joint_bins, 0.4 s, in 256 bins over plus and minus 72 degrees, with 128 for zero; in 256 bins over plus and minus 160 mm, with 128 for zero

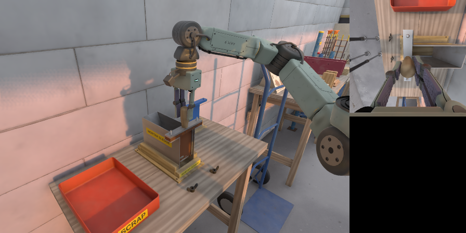R joints 45 111 -71 105 -65 102 -24, 656 96 237, 0 0 -100, 100 1 0, 30. Torso joints 618. Base. Camera 252 545 527, 64 -63 -45, -70 -71 0

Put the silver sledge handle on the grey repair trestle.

128 129 129 127 129 129 128 43 128 128 128 128
